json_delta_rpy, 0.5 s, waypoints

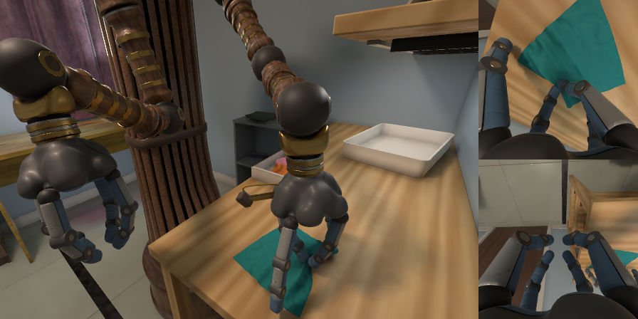R 451 -486 909, 25 0 -97, 67 72 17, 32, tips 0 -26 179, 26 0 178, 0 26 179, -26 0 179. L 709 -222 833, 14 0 -99, -99 0 -14, 0, tips 0 12 181, 116 0 177, 0 -7 181, -116 0 177. Base. Camera 825 -540 1178, -62 68 -40, 75 66 -4

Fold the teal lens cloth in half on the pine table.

{"right": {"position": {"x": 0.0, "y": -0.1, "z": -0.1}, "thumb": {"thumb_x": 0.0, "thumb_y": -0.5, "thumb_z": 0.7}, "index": {"index_x": 0.4, "index_y": 0.0, "index_z": 0.3}, "middle": {"middle_x": 0.0, "middle_y": 0.3, "middle_z": 0.0}, "ring": {"ring_x": -0.4, "ring_y": 0.0, "ring_z": -0.3}}, "left": {"position": {"x": 2.9, "y": 0.4, "z": -2.3}, "rotation": {"roll": 0.0, "pitch": -0.1, "yaw": 0.0}, "thumb": {"thumb_x": 0.0, "thumb_y": -17.2, "thumb_z": -9.8}, "index": {"index_x": -0.4, "index_y": 0.0, "index_z": 0.2}, "middle": {"middle_x": 0.2, "middle_y": 21.3, "middle_z": -12.7}, "ring": {"ring_x": -0.5, "ring_y": 0.0, "ring_z": -0.2}}, "base": {"forward": 0.2, "left": -0.1, "turn_left": 0.0}}
